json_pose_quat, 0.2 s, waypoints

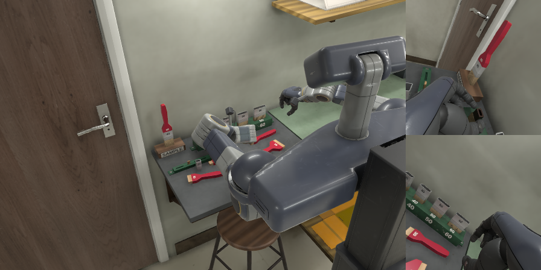R 567 -240 162, 30 2 -95, 95 8 30, 15, tips 15 26 124, 15 69 125, 6 43 74, -10 40 66, -22 39 59. L 705 86 69, 90 -1 -44, 1 -100 4, 12, tips 16 -28 125, 15 -65 126, 7 -45 64, -10 -41 58, -22 -41 53. Base. Camera -401 527 959, 74 -30 -60, -42 -90 -7
{"right": {"position": [0.567, -0.240, 0.162], "rotation": [0.105, 0.668, 0.728, 0.107], "gripper": 0.015, "thumb": [0.015, 0.026, 0.124], "index": [0.015, 0.069, 0.125], "middle": [0.006, 0.043, 0.074], "ring": [-0.010, 0.040, 0.066], "little": [-0.022, 0.039, 0.059]}, "left": {"position": [0.705, 0.086, 0.069], "rotation": [0.014, 0.849, 0.014, 0.528], "gripper": 0.012, "thumb": [0.016, -0.028, 0.125], "index": [0.015, -0.065, 0.126], "middle": [0.007, -0.045, 0.064], "ring": [-0.010, -0.041, 0.058], "little": [-0.022, -0.041, 0.053]}, "base": [0.000, 0.000, 0.000]}

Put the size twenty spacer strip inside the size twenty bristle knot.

{"right": {"gripper": 0.010, "thumb": [0.015, 0.029, 0.124], "index": [0.015, 0.064, 0.125], "middle": [0.007, 0.044, 0.074], "ring": [-0.010, 0.041, 0.066], "little": [-0.022, 0.040, 0.059]}, "left": {"position": [0.705, 0.088, 0.080], "rotation": [0.014, 0.849, 0.017, 0.529], "gripper": 0.017, "thumb": [0.016, -0.024, 0.125], "index": [0.015, -0.069, 0.126], "middle": [0.006, -0.044, 0.070], "ring": [-0.010, -0.041, 0.062], "little": [-0.021, -0.039, 0.058]}}
